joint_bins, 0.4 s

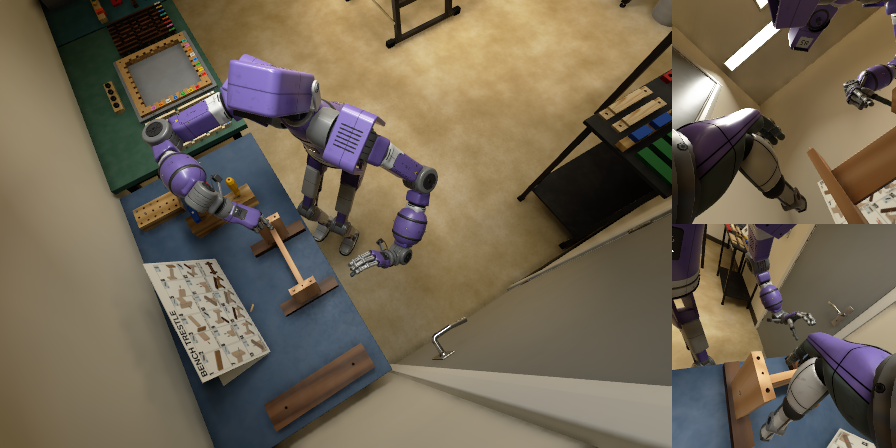R joints 103 42 -79 115 107 -67 -36, 376 -20 1034, 0 0 -100, -27 96 0, 65, tips 15 -9 124, 15 99 126, 6 43 74, -10 40 66. L joints -9 37 5 85 10 79 30, 336 323 932, 87 -48 1, 3 4 -100, 87, tips 15 4 124, 21 -98 125, 4 -98 125, -12 -98 122. Torso joints 461. Base. Camera 583 479 2111, -29 -23 -93, -49 87 -6

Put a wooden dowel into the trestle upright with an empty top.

119 97 129 58 130 116 84 99 128 139 119 128 115 116 128 128 128 128 128 128 128 128 128 128 128 128 128 232 128 128 128 128 128 128 128 128 128 128 128 128 128 128 128 128
